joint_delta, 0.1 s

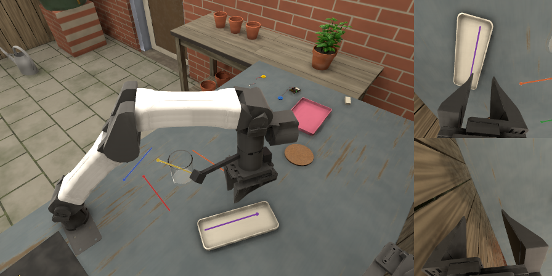R joints 0 26 73 82 90 1, 398 -296 940, -1 1 -100, 1 100 1, 75. L joints 31 45 52 81 82 11, 403 52 900, -4 -14 -99, 34 93 -14, 40. Camera 155 -178 1452, 42 55 -72, 78 -63 -3

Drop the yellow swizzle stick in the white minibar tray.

L471414598492517494499
